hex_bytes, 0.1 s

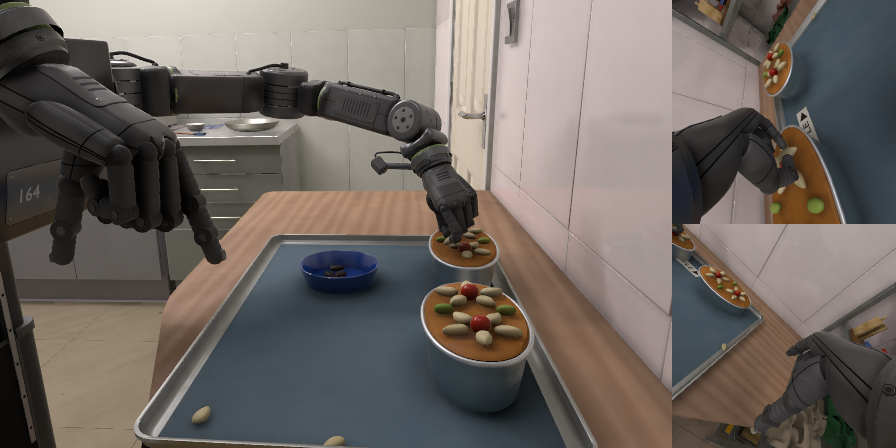R -129 108 322, 0 100 0, 100 0 -7, 61, tips 12 -11 103, 13 89 104, 5 36 62, -8 33 55, -18 33 50. L 176 263 792, 25 97 5, -19 -1 98, 4, tips 15 -26 90, 15 -49 92, 5 -37 57, -8 -35 51, -18 -33 46. Base. Camera 1273, -1 28 96, 100 2 0

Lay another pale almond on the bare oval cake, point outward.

8008008008008008003F380080080080080080080080080080080080080080080080F7FF83080E7FF837FFF800800800800800800800800800800800800800800800800800800
